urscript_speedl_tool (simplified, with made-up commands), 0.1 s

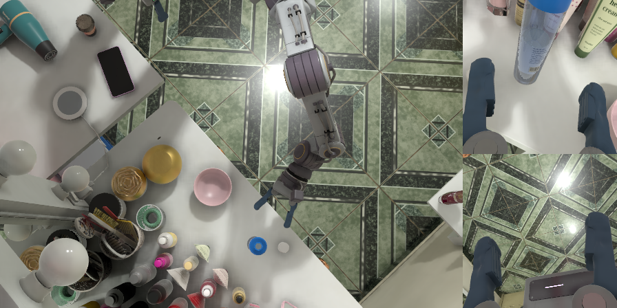R -183 1056 515, 0 100 0, -64 0 77, 72. L 106 1252 41, -47 40 -79, -86 1 52, 72. Base. Camera 1378, 0 99 15, 100 0 0

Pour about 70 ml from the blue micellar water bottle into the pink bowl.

right: speedl(in_tool([0.000, 0.000, 0.000, 0.00, 0.00, 0.00]), a=5)
right: rq_move(0)
left: speedl(in_tool([-0.019, 0.002, 0.046, 0.00, 0.00, 0.00]), a=5)
left: rq_move(0)
set_base([0.000, 0.000, 0.00])
